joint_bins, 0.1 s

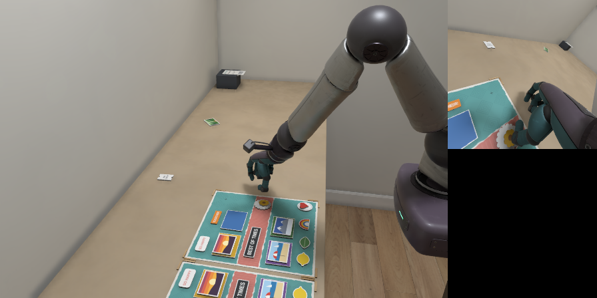R joints -31 44 -43 119 -19 -1 82, 513 -103 821, 12 8 -99, 54 -84 0, 26, tips 16 18 107, 17 76 108, 7 43 74, -10 40 66, -22 39 60. Torso joints 636. Base. Camera 365 884 1439, 21 -87 -45, -97 -23 -2

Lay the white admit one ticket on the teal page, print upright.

135 136 132 109 135 137 132 70 128 128 128 128 128 128 128 128 128 128 128 128 128 128 128 128 128 128 128
